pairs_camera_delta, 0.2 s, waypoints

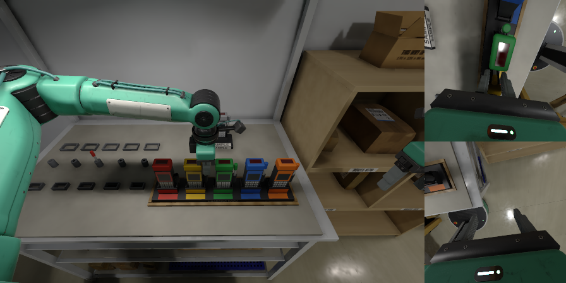R 457 102 410, 1 74 68, 100 -1 0, 80. L -17 79 534, 0 74 68, 1 68 -74, 24. Base. Camera 572, 0 -74 -68

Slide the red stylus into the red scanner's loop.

R: position x=+0 y=+0 z=+0 rotation rx=+0.0 ry=+0.1 rz=-0.1 | L: position x=+0 y=-1 z=-1 rotation rx=+0.0 ry=+0.1 rz=-0.1 | base forward=+0 left=+0 turn_left=+0.0
